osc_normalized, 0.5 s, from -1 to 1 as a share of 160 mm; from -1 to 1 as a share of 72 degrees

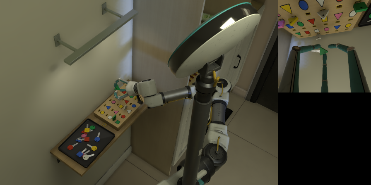R 712 -176 143, 75 11 -65, 25 87 43, 34, tips 0 -24 199, 19 11 199, -21 12 200. Base. Camera -318 538 1514, 51 -43 -74, -62 -78 3

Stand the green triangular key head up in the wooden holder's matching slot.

[0.288, -0.420, -0.020, 0.723, -0.067, -0.366, 0.65, 0.000, 0.000, 0.000, 0.000, 0.000, 0.000, 0.000, 0.000, 0.000, 0.000, 0.000, 0.000]
